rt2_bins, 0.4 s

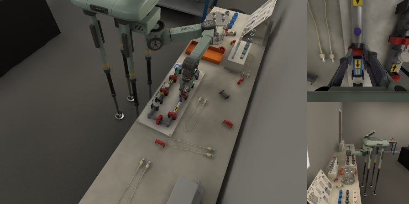R 534 -203 74, 0 0 -100, -100 7 0, 27. Base. Camera 689 -1024 1080, -25 53 -81, 91 41 -1

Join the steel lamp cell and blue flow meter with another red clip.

0 128 128 136 130 128 128 167 128 128 128
